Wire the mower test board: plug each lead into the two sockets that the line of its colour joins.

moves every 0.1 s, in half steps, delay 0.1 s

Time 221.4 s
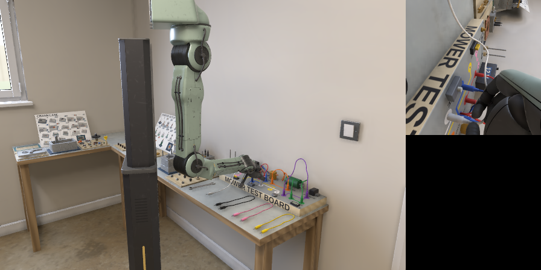C514 R578650622578555531464500593004t522540629i524573631m508552588r487549578e484595522

R468484486496498509500m499500502
R465476481492496521500i500499500
R459468471486494532500t500501500m500500501
R453468458483496538500
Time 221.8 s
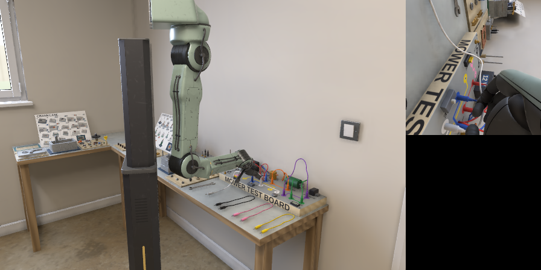C514 R569645617568567529460500592005t522539628i524574631m508552590r487548580e480594519

R452472447481496542500
R454478444479496543500
R460488442479496543500
R466500444479496543500
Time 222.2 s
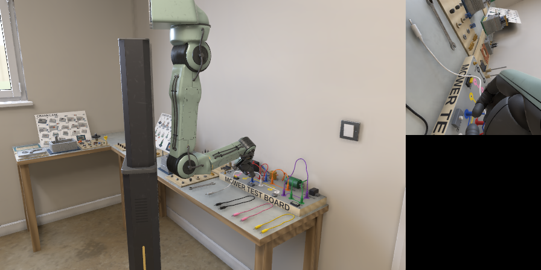C514 R558641605543588520458500591004t522540628i524573631m508552590r487548580e480594519

R477510458482496536500
R488516477488498526500
R497512490493498516500
hold
